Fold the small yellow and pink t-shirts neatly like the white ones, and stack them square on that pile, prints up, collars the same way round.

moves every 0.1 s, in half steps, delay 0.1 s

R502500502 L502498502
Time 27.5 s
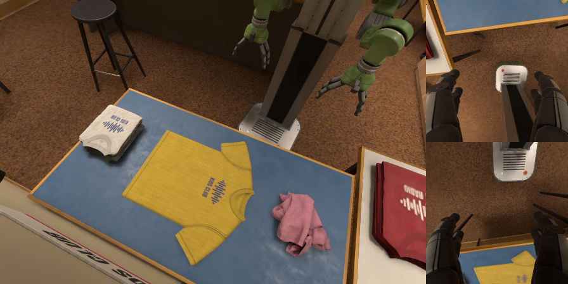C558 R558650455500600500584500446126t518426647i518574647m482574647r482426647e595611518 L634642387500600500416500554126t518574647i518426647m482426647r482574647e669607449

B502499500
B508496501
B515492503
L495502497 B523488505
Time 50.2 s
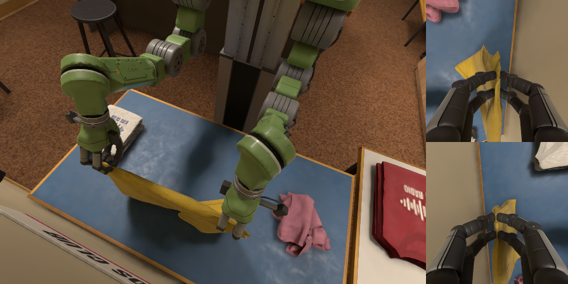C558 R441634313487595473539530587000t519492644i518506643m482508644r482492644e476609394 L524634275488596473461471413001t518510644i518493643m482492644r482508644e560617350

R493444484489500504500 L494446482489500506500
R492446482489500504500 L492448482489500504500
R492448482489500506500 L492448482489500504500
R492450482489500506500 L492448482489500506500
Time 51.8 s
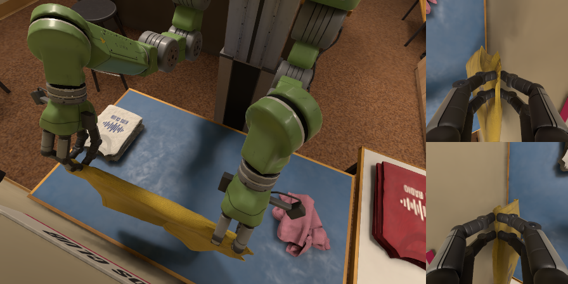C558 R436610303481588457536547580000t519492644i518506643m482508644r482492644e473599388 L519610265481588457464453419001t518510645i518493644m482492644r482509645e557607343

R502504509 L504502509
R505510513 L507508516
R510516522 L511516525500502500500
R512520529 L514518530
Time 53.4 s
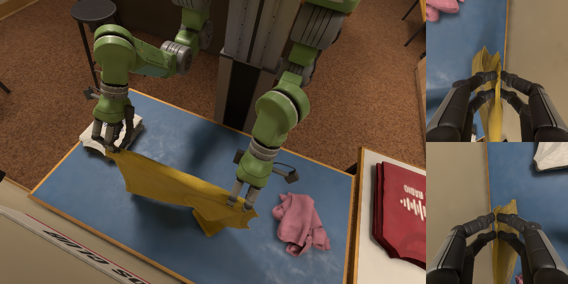C558 R446630325480588457536547580000t519492644i518506643m482508644r482492644e482620409 L530630288480588457463453420001t518510645i518493644m482492644r482509645e567628363

R518536541 L518536541
R518538541498500500500 L520536541500500500500
R518540541 L520538541498500500500
R518540541 L518540541
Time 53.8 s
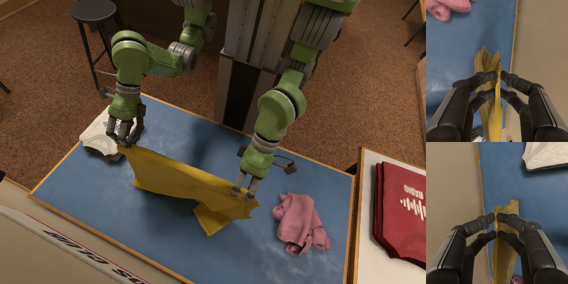C558 R450638334480587456536549580000t519492644i518506643m482508644r482492644e486627418 L534638296480588457463452420001t518510645i518493644m482492644r482509645e571635372

R518540541500500502500 L518540541
R518540543 L520540541500500502500
R518542543 L520540541
R518542543498500500500 L520540541498500500500
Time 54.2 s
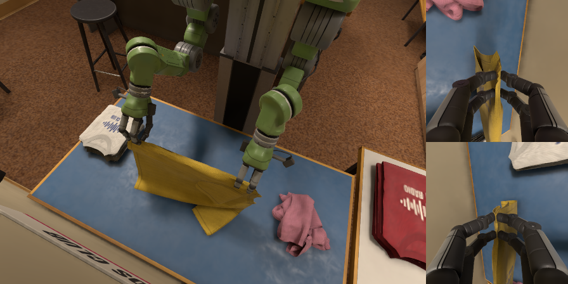C558 R454647342479587455536549579000t519492644i518506643m482508644r482492644e491634429 L538646305479587456464451421001t518510645i518493643m482492644r482509645e576642382

R518542541 L518540541498500500500
R518540541 L518542541
R518540541500500502500 L518542541
R518542541 L518542541498500500500
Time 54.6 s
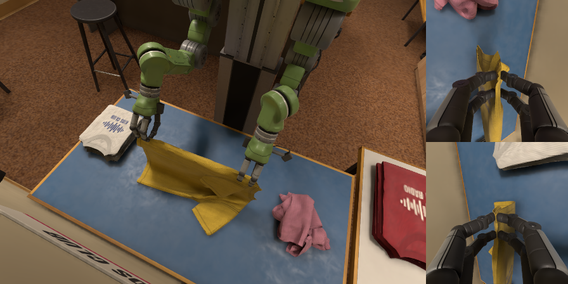C558 R457656351479586454536550579000t519492644i518506643m482508644r482492644e495639440 L541655313479587455464450421001t518510645i518493643m482492644r482509645e582648393

R518544541 L520542541
R518544541498500500500 L520544541500500502500
R518546541 L518544541500500502500
R518546541 L518546541
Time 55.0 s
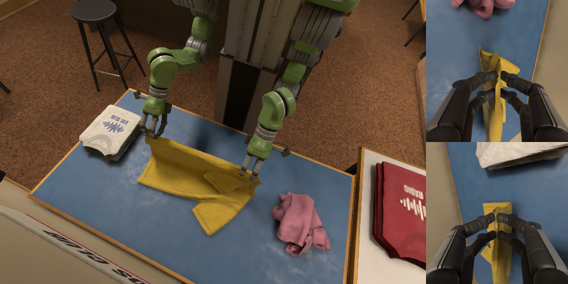C558 R461665359479586453535551578000t519492644i518506643m482508644r482492644e500642452 L545665321479586454464449421001t518510645i518493643m482492644r482509645e588652405

R518544539498500502500 L518546541498500500500
R516544538 L518544539
R516544538 L516542538498500502500
R517542536 L517540536
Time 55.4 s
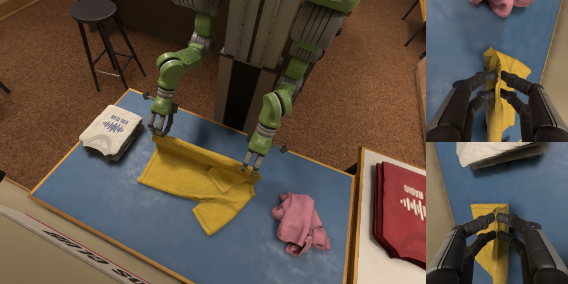C558 R465675367478585452535552578000t519492644i518506643m482508644r482492644e505643465 L549674330479586453464449422001t518510645i518493643m482492644r482509645e596653418

R515540534498500502500 L517538534
R513538533 L515536534
R513534533 L514534532
R514532532 L514532532
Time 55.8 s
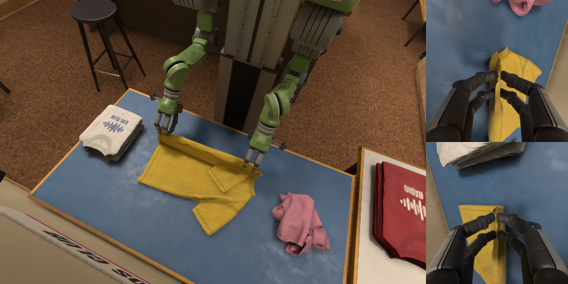C558 R468683375478585451535553577000t519492644i518506643m482508644r482492644e508641475 L552682337478585453465448422001t518510645i518493643m482492644r482509645e603650429

R514530530 L514530530
R512530529 L515530528
R511526527 L513526527
R511524525 L511524525
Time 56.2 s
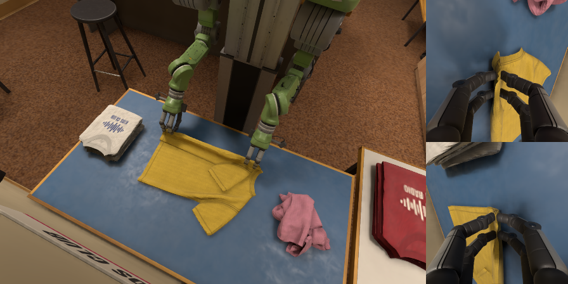C558 R471690381478585451535553577000t519492644i518506643m482508644r482492644e510639483 L555689343478585453465448422001t518510645i518493643m482492644r482509645e609646437

R508520520 L508518520
R505514513 L507514514
R503506507 L505508507
Re504534503 L502502502498500500500
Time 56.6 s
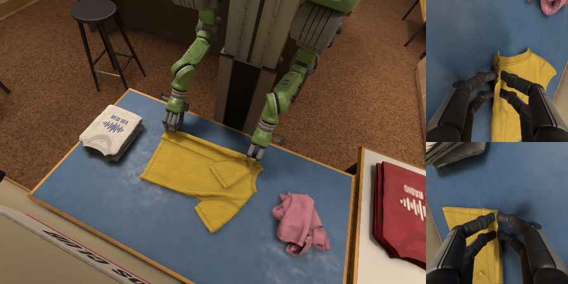C558 R473693385478584451535554577000t519492644i518506643m482508644r482492644e511637487 L557692347478585453465448422001t518510645i518493643m482492644r482509645e613643441

Re504534501
hold
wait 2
R498502498 L498502498
Re503538496 L497502495
